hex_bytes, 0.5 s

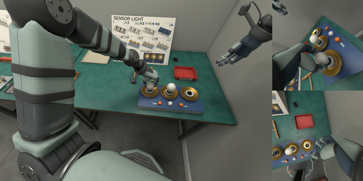R 344 287 352, -67 72 -18, 63 68 37, 15, tips 12 25 104, 20 53 105, 5 53 105, -8 34 56. L 77 454 363, 1 100 1, -100 1 -8, 36, tips 15 -14 104, 20 -63 105, 5 -62 105, -8 -34 50. Base. Head 22 54. Camera 548, 0 81 58, 100 0 0

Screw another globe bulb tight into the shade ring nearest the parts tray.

800800800800800800CF380080080080080080080080080080080080080A8048007F0804AC2BF88027ED7F48018157F57F88197EC8007F37E9800800800800800
